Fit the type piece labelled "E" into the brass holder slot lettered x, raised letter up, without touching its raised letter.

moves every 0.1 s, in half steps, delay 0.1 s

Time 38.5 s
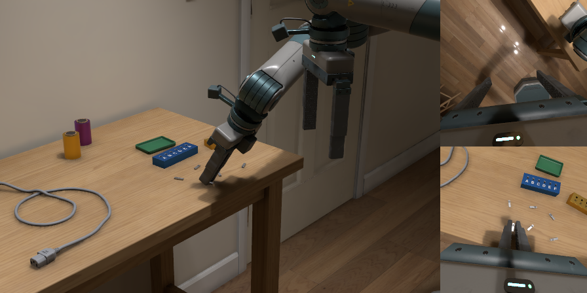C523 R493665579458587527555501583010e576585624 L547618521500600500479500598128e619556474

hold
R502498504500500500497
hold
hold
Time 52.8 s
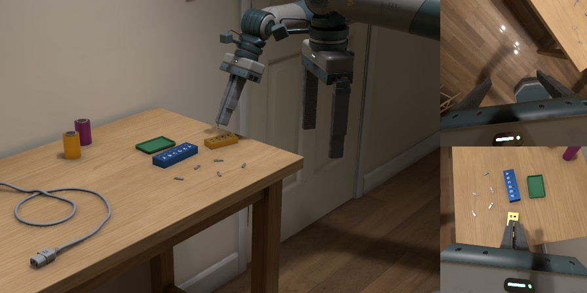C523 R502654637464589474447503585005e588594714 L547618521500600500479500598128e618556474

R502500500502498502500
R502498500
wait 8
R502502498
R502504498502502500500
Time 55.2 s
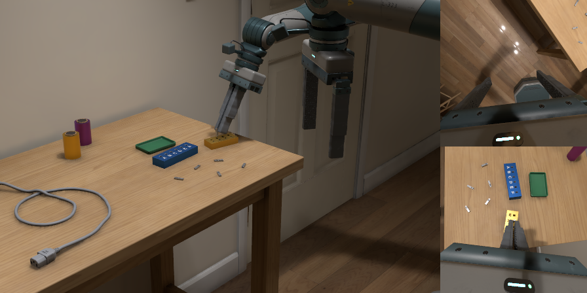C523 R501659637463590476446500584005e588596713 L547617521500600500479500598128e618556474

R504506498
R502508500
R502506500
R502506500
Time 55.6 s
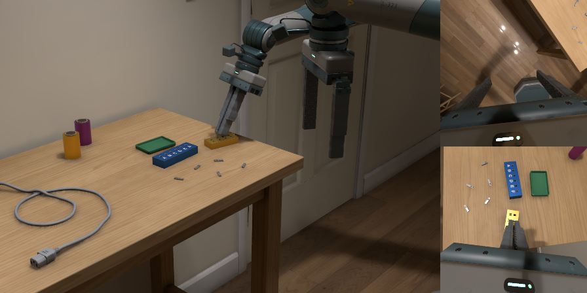C523 R501661637463590476446500584005e588597712 L547617521500600500479500598128e618556474

R502506500
R502508500
hold
R502508500500500500500
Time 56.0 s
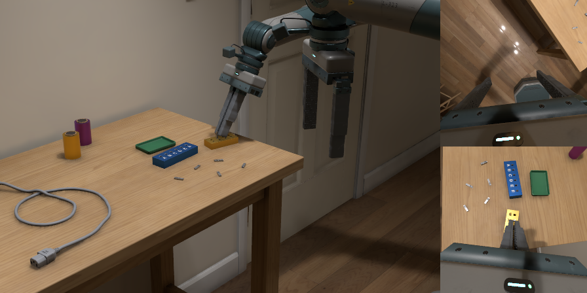C523 R501661637462590476446500584005e588597712 L548617521500600500479500598128e618556474

hold
hold
R502506500
hold
hold
R502498500500500500500
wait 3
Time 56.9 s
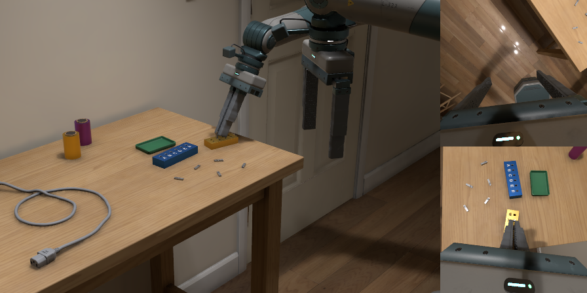C523 R501661637463590476446500584005e588597713 L547618521500600500479500598128e618556474

hold
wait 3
R502498500500500500510
hold
hold
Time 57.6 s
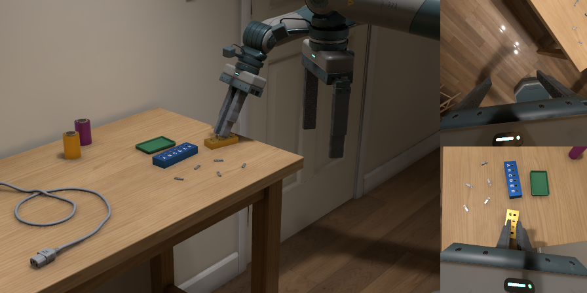C523 R501661637463590476446500584015e588597713 L547617521500600500479500598128e618556474

hold
R502498500500500500503
hold
R502494500500500500540
R504476500500500500540
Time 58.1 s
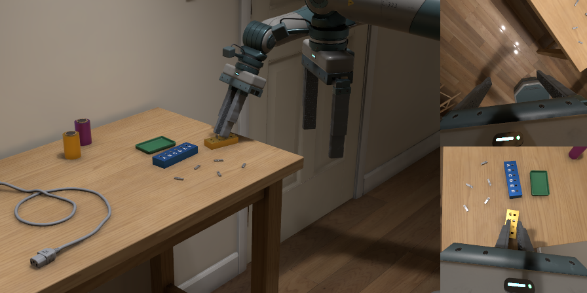C523 R501661637463590476446500584032e588597713 L547617521500600500479500598128e618556474

R506452501500500500512
R511422505
R517406508
R519412510
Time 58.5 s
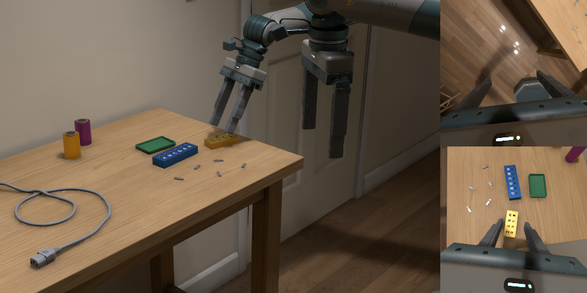C523 R502653637463590476446500584060e588592715 L547618521500600500479500598128e618556474

R519432508
R513460505
R506480503
R502492500
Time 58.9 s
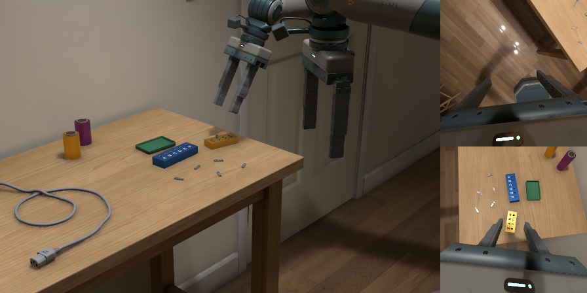C523 R505643639463590476446500584060e588588717 L547617521500600500479500598128e618556474

hold
hold
hold
hold
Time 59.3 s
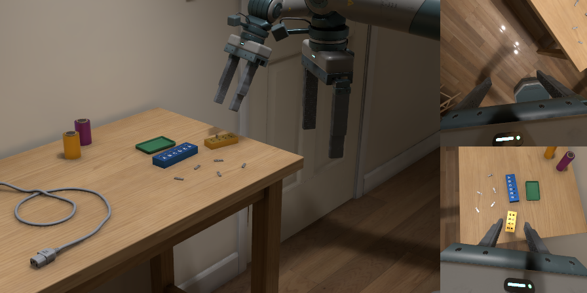C523 R505642639463590476446500584060e588588717 L547618521500600500479500598128e618556474

hold
hold
hold
hold
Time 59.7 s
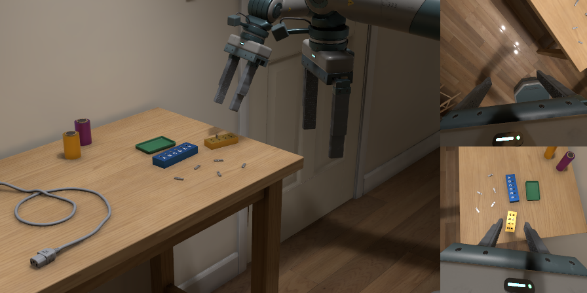C523 R505642639463590476446500584060e588588717 L547617521500600500479500598128e618556474

hold
hold
hold
hold
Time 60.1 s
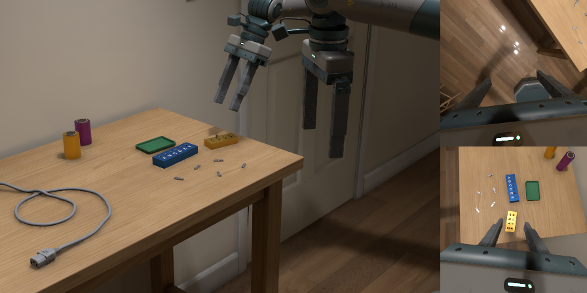C523 R505642639463590476446500584060e588588717 L547617521500600500479500598128e618556474

done
